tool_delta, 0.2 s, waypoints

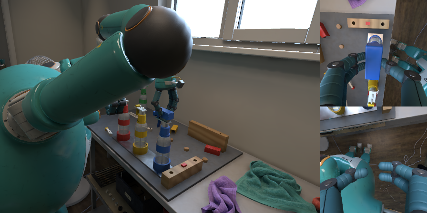R -133 205 540, 1 100 -1, 58 -1 -82, 19, tips 0 -19 129, 12 17 130, -12 17 130. L 38 240 693, 6 100 -1, -76 4 -65, 25, tips 0 21 144, 12 -21 146, -12 -21 146. Base. Camera 510, 2 31 95, 100 -8 0

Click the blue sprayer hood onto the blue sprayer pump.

R500500500500500500499t500500499i500499500m500499500 L499500504500500500485t500467483i500529487m500528488 B500500500
